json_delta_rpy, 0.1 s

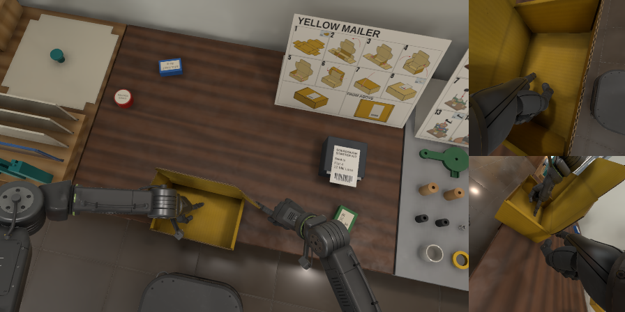R 474 -247 881, 14 -5 -99, 37 93 0, 0, tips 36 68 75, 20 119 83, 5 30 61, -8 29 55, -17 29 51. L 413 50 810, -43 32 -85, -67 52 53, 0, tips 36 -67 75, 22 -126 74, 4 -30 61, -8 -28 55, -17 -29 51. Base. Camera 342 -141 1830, 28 6 -96, 20 -98 0

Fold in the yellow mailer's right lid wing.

{"right": {"position": {"x": -4.9, "y": 11.2, "z": 2.8}, "rotation": {"roll": 0.2, "pitch": 0.0, "yaw": -1.1}, "index": {"index_x": 2.9, "index_y": 1.2, "index_z": -1.5}}}
